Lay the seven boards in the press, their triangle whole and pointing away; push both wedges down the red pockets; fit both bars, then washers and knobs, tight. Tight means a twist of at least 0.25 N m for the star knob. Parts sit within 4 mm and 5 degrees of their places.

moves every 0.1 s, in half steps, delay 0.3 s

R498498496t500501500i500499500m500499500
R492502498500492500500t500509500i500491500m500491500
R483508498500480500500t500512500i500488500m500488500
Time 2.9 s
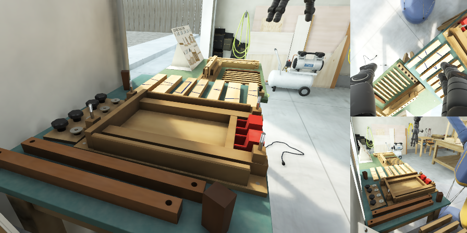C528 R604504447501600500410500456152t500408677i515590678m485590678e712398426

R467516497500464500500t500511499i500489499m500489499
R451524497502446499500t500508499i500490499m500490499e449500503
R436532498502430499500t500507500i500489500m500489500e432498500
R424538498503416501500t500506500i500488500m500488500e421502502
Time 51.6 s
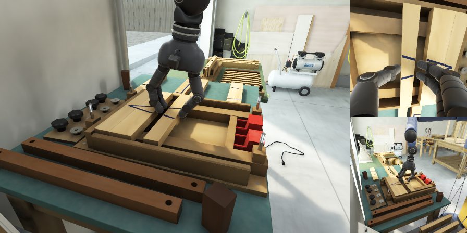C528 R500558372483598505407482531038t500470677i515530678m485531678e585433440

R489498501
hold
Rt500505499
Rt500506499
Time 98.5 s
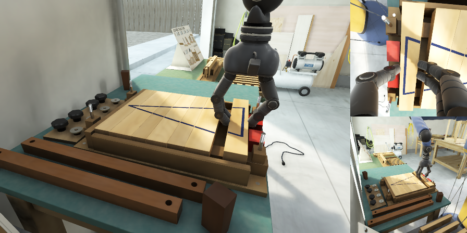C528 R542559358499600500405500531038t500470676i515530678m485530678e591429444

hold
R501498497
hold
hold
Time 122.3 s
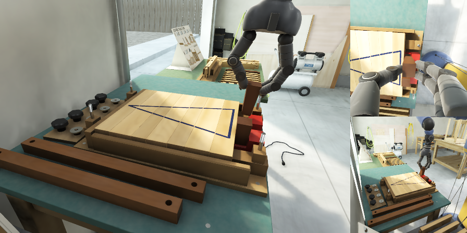C528 R550539366495600502595506469025t500476675i515524678m485524677e608417451

hold
R498500496
R494516497499500498500
R492536498497500495500
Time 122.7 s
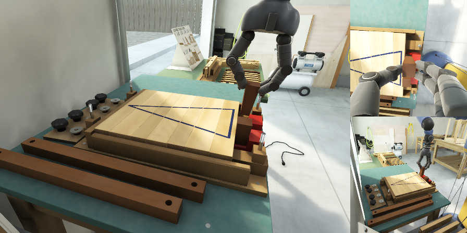C528 R550539367495600502595505469025t500476675i515524678m485524677e608417451

R493544499e494528501
R497544499
R499538498
R498534496
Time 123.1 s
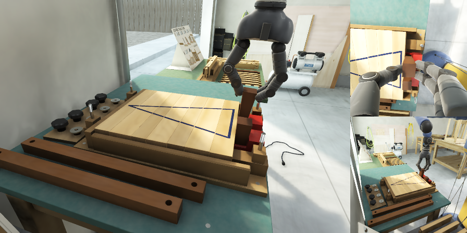C528 R548545367497600501595503469025t500476675i515524678m485524677e607420450

R498526496
R499518498
R499508498
R499506498
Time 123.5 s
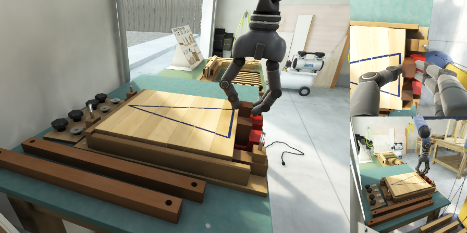C528 R548553367498600501595502469025t500476675i515524677m485524677e605426450

hold
hold
R499502498t500510497i500491498m500492498
R499496498t500499500i500499500m500499500
Rt500498500i500501500m500501500
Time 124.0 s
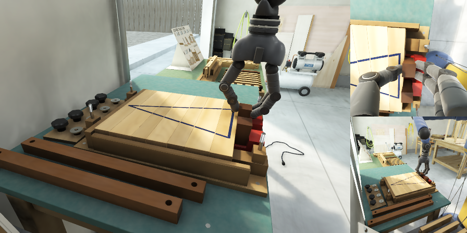C528 R548555367497600501595503469025t500476675i515524677m485524677e605428449

R499496498t500498500i500502500m500502500
R501486497502500499500t500497500i500503500m500503500
R500478496501502497500
R494470494499504498500
R485464490499506498500e493476499
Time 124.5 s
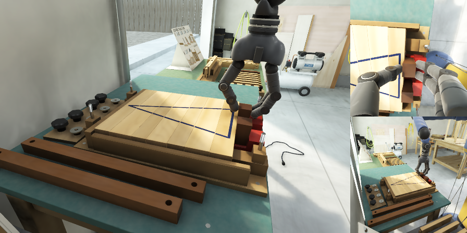C528 R548555367497600500595503469030t500474676i515526678m485526678e605428449

R470462482499514498500e473472492
R452468474498522496500t500499500i500501500m500501500
R434482465498532496500t500498500
R416492459499540498500i500502500m500502500e416482462
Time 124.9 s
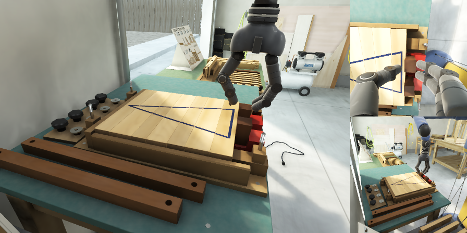C528 R546549366499600500594501466034t500471676i515528678m485528678e603424449

R405504451500544500500
R399508448501548502500t500499501
R399512448501550502500e409504445
R396512447501550502500e411504441
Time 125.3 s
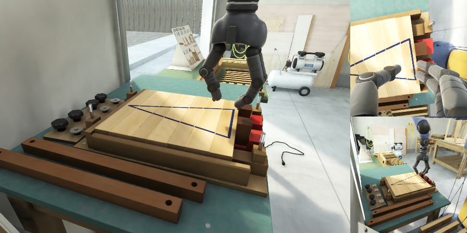C528 R532545359501600499583499445037t500470676i515529678m485529678e588419443

R392510447501550502500e421520443
R394514446501550502500e427530441
R394512446501550502500e430530438
R393512444501552502500e428534430
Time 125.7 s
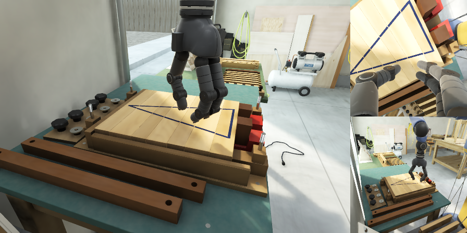C528 R509548348501600500557500418039t500469677i515530678m485530678e566420429

R393512444501552502500e426510422
R394512446501550502500e428498418
R400514449502546504500e440512423
R409518454502544504500e449530427
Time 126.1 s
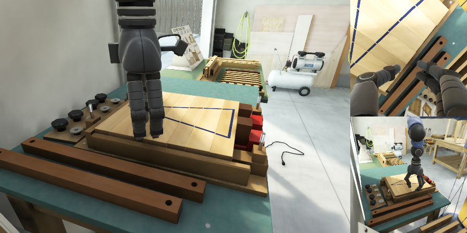C528 R488551338501600500525500403039t500469677i515530678m485530678e549427414

R426520465499536503500e460532440
R446526472499526503500
R465524482502516504500
R481522490502510504500
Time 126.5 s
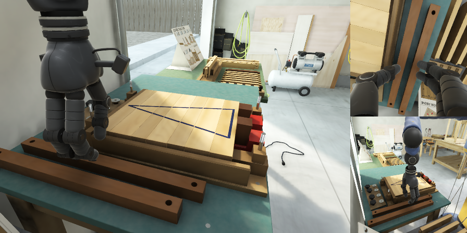C528 R462555325501600500483500401039t500469677i515530678m485530678e534429395

R492516498
R501512497
R503508496
R501502497
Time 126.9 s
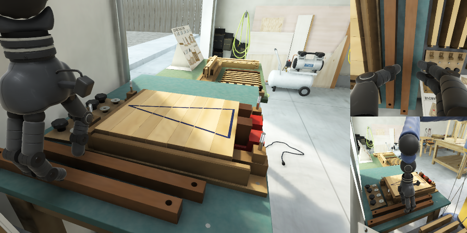C528 R453560320500600500468500405039t500469677i515530678m485530678e529434387

R501498497500500500500
hold
hold
R501516497
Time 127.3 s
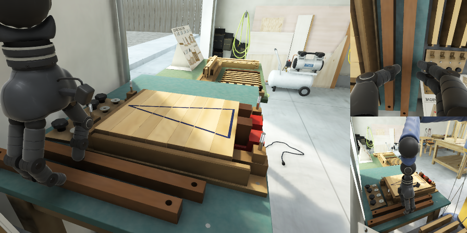C528 R453563320500600500468500405039t500469677i515530678m485530678e529436387

R501534497499500498500
R500526496
R499506494
R500498491
R498498488
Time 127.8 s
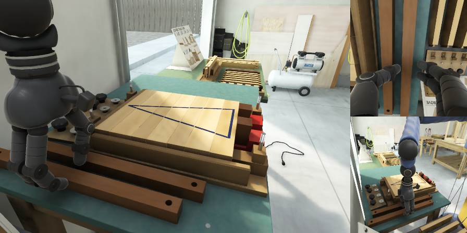C528 R453567320501600500468500405039t500469677i515530678m485530678e529439386

R499498489
hold
R502494504
R505492509t500501499
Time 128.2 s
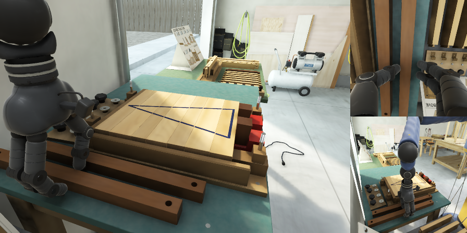C528 R452568319501600500468500405040t500468677i515530678m485530678e528440384

R504502507
R500512500
R500514496
R501508497
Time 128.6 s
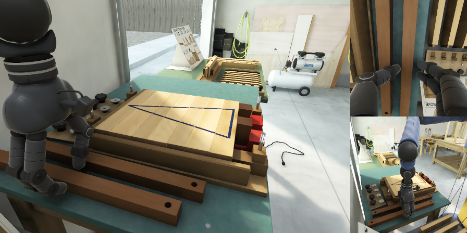C528 R452567320501600500468500405039t500469677i515530678m485530678e529439385

R501502497
hold
hold
hold
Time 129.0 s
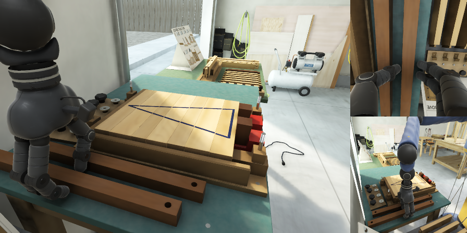C528 R452570320501600500468500405039t500469676i515530678m485530678e529441385

Rt500507500i500492500m500492500
Rt500511500i500489500m500489500
Rt500511500i500488500m500489500
R501498497t500500499i500501500m500501500
Rt500507496i500496497m500496497
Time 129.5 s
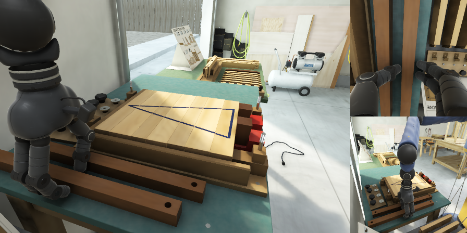C528 R452570320501600500468500405032t500472676i515527678m485527678e529441385

Rt500516493i500490495m500490495
Rt500519492i500486494m500486494
Rt500520492i500485495m500485495
Ri500485495
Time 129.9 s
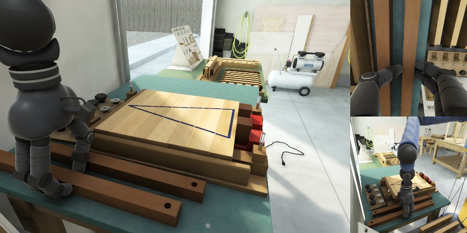C528 R452570320501600500468500405026t500475676i515524678m485524677e529441385

Rt500519493
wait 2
R501490497
R501476497
R501456497
R501436497e500460509
R505422502e495430507
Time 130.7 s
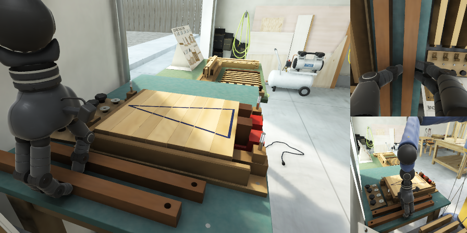C528 R452570320501600500468500405024t500476675i515523677m485523677e529441385

R510414510e500416513
R520418521e513430527
R533432537e526444543
R547450554e536434553
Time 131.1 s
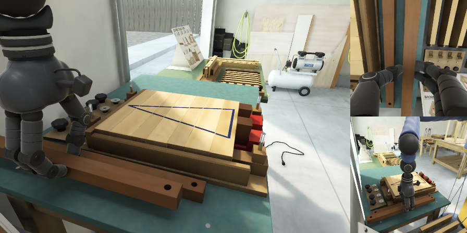C528 R453557320500600500468500405024t500476675i515523677m485523677e529431387

R561466571e549442565
R572480582e562466578
R579490587e569490581
R576488591e577486583
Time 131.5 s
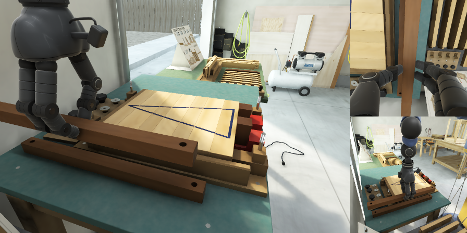C528 R460543329500600500468500405024t500476675i515523677m485523677e535415397

R578492590e578488576
R581492591e584492575
R577488588e585490570
R577490588e591488567
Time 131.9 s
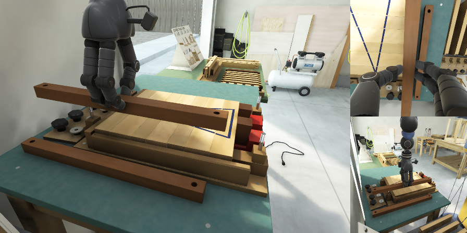C528 R476540348500600500468500405024t500476675i515523677m485523677e550409415

R577490588e592490562
R574492587e592500557
R568494579502498499500e589512552
R558500564e576512541
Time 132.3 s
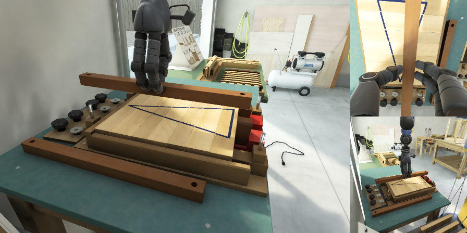C528 R493539369500600499468500405024t500476675i515523677m485523677e570406431

R545504550e555510527
R531506536e540508519
R519510519e525510512
R510512506e506512503
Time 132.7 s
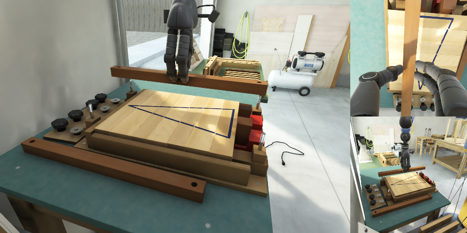C528 R508539387500600500469500405024t500476675i515523677m485523677e590407443

R503508501e504508503
R501502497e504506503
R503500496e504506503
Re500502500
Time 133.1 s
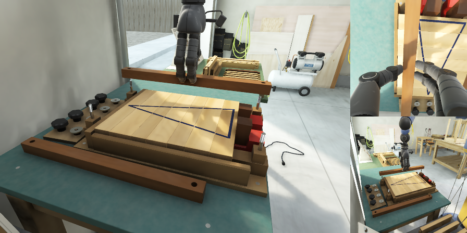C528 R513542393501600500469500405024t500476675i515523677m485523677e596408446

hold
hold
hold
hold
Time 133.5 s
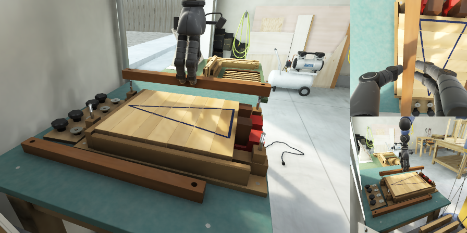C528 R513543394501600500469500405024t500476675i515523677m485523677e596409446

R500500500498502501500
R499504503496502500500
hold
R500498500
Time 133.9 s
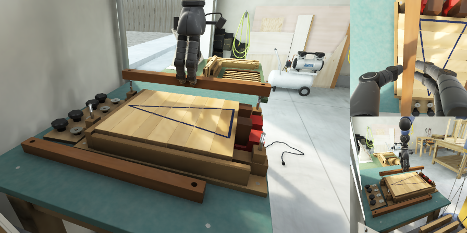C528 R513543393501600500469500405024t500476675i515523677m485523677e596409446

hold
hold
hold
R503498496
hold
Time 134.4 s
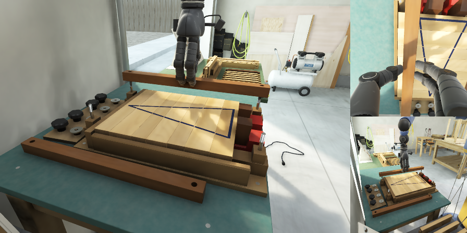C528 R513544394501600498468498405024t500476675i515523677m485523677e597410446

hold
R501498497
R501506497
R501516497
R501526497
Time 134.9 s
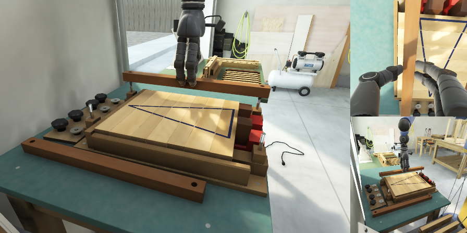C528 R513544394501600498468498405024t500476675i515523677m485523677e597410446

R500534496
R500534496e496524500
R501526497e498516501
R501510497501500502500
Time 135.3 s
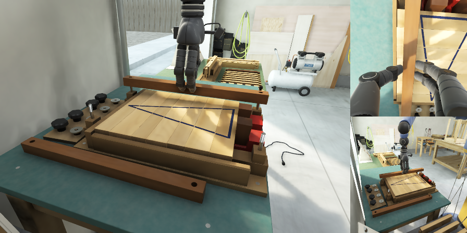C528 R513549394501600498468498405024t500476675i515523677m485523677e596413446

hold
hold
R501500497t500509497i500492498m500492498
R501498497t500499500i500499500m500499500
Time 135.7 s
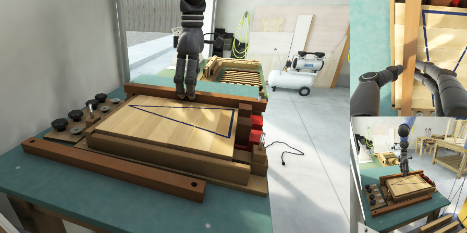C528 R513554394500600498468498405024t500477675i515523677m485523677e595416446

Rt500498500i500501500m500501500
R501496497t500498500i500503500m500503500
R502488499t500497500i500504500m500504500
R501480497t500498500
R497472490502500499500t500498500
R490468482t500498500i500502500m500502500
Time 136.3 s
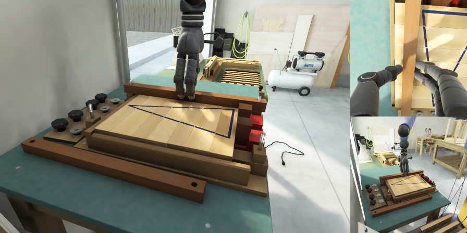C528 R513554394500600498468498405030t500474675i515526678m485526677e595416446

R477470469504500500500t500497501
R466476455508500498500e439482472
R453486434509500495500e413490456
R438498420510500497500i500501500e396502442
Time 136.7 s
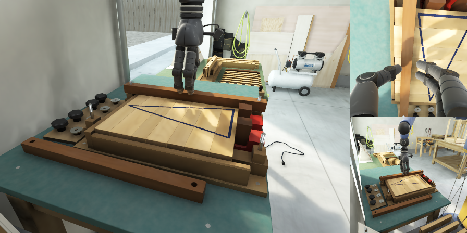C528 R511548392500600499468499405035t500471676i515529678m485529678e594414445

R433510409510500497500e387516429
R428510405510500497500e383514418
R427514403510500497500e385516410
R424514402510500497500
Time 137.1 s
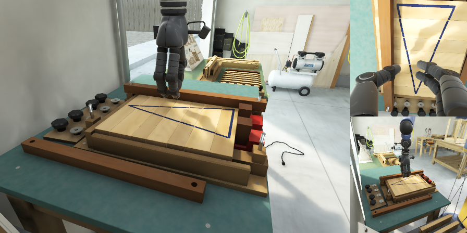C528 R500547377502600506468506405038t500469676i515529678m485529678e576412436

R426516401512500496500
R425514399512500498500
R432516407511500499500e413522390
R440516419509500500500e426516397
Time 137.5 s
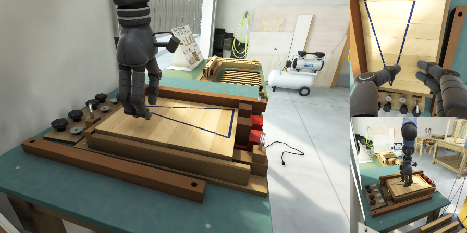C528 R483551356506599513468514406038t500469676i515530678m485529678e550415416

R450520434506500499500e438496402
R463522447506500499500e446480404
R477518467e465484430
R485514481e481490460
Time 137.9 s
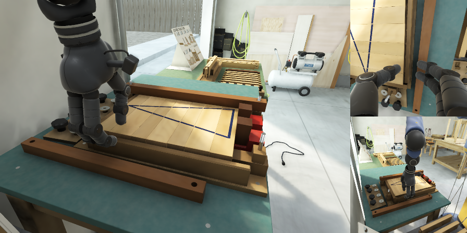C528 R470554339508598520468521408038t500469676i515530678m485529678e531419391

R493512492m500501500
R501506497
R504504498
hold
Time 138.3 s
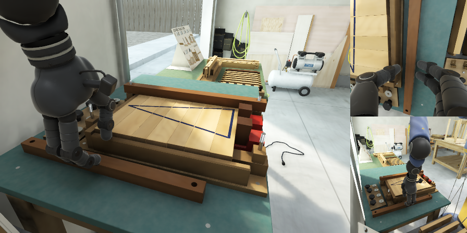C528 R464559331509597522468524408038t500469676i515530678m485529678e522415375

hold
hold
hold
R501532497503500501500
R503562496
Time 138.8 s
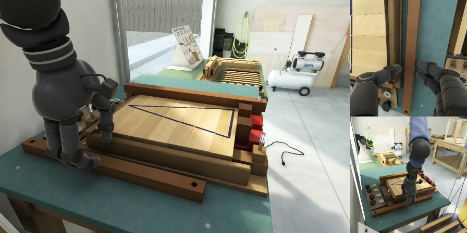C528 R464561331508597522469524408039t500469676i515530678m485530678e522416375

R503546496
R501512497
R498498488
R494498476
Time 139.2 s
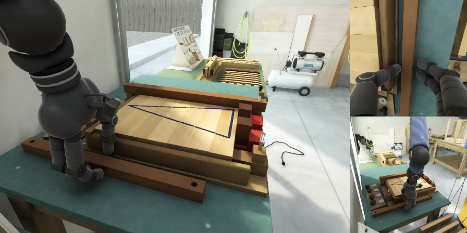C528 R464569330509597523468525408039t500469676i515530678m485530678e521422373

R492498473t500501500
R493500474
R496500484
R499498494496500502500e501496502
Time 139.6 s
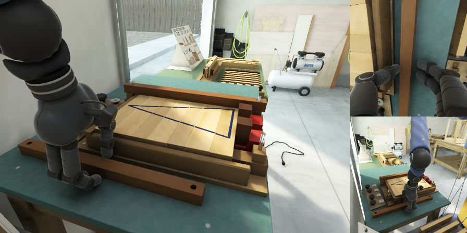C528 R463570328508597523468525408040t500467677i515530678m485530678e520423371

R502490504483500507500t500502499e521478548
R506482511468500513500t500503499e547480604
R509480516462500514500e563496625
R507494512475500509500t500500501
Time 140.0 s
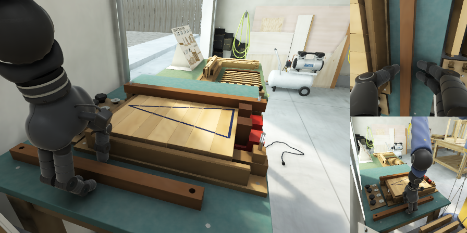C528 R462570325508597522468524408041t500467677i515530678m485530678e519423369

R502510504t500499500
R499516494t500499500
R497506495
hold
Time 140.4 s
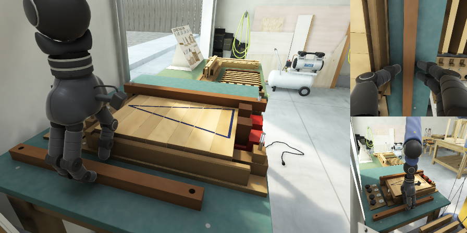C528 R463568327500600501468501405039t500469677i515530678m485530678e529420388

hold
R503498501
hold
Rt500504500i500497500m500497500
